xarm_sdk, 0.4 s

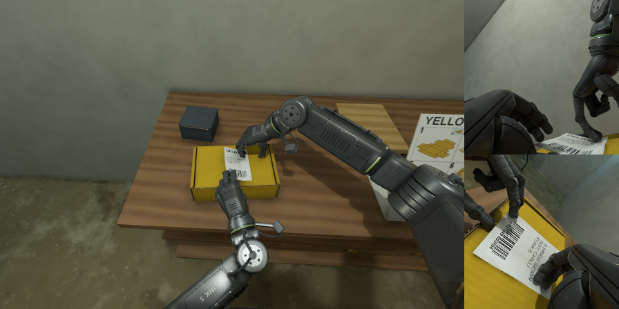R 550 -61 910, 9 -1 -100, 13 99 0, 36, tips 13 15 104, 20 63 105, 5 63 105, -8 34 56, -18 33 50. L 456 -7 921, 90 3 -43, -37 -45 -81, 20, tips 12 -21 105, 20 -53 105, 5 -53 105, -8 -34 55, -18 -33 48. Base. Head 0 50. Camera 128 -2 1420, 64 0 -77, 0 -100 0
right.set_servo_cartesian([549.7, -61.4, 909.6, -179.9, 5.0, 172.4])
right.set_gripper_position(376)
right.move_thumb(12.6, 14.9, 104.4)
right.move_index(20.0, 63.1, 105.4)
right.move_middle(5.4, 63.3, 105.1)
right.move_ring(-8.4, 33.8, 55.5)
right.move_little(-18.2, 32.9, 50.3)
left.set_servo_cartesian([455.9, -7.3, 920.5, -117.9, -23.1, -76.5])
left.set_gripper_position(208)
left.move_thumb(12.2, -21.2, 104.6)
left.move_index(20.2, -53.4, 105.3)
left.move_middle(5.0, -53.5, 105.5)
left.move_ring(-8.4, -34.0, 55.1)
left.move_little(-18.4, -33.0, 48.2)
base.move(0.0, 0.0, 0.0)
head.move(-0.1, 50.4)

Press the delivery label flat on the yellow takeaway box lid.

right.set_servo_cartesian([549.6, -61.8, 903.3, -179.1, 5.1, 172.4])
right.set_gripper_position(406)
right.move_thumb(12.4, 15.1, 104.5)
right.move_index(20.7, 67.7, 106.8)
right.move_middle(5.3, 63.1, 105.3)
right.move_ring(-8.6, 33.8, 56.0)
right.move_little(-17.6, 32.9, 50.8)
left.set_servo_cartesian([418.8, 36.6, 945.5, -120.8, -15.2, -85.9])
left.set_gripper_position(176)
left.move_thumb(12.4, -24.8, 104.6)
left.move_index(20.2, -53.6, 105.4)
left.move_middle(5.0, -53.5, 105.4)
left.move_ring(-8.2, -34.3, 54.5)
left.move_little(-17.9, -33.0, 49.8)
base.move(0.1, 0.0, 0.0)
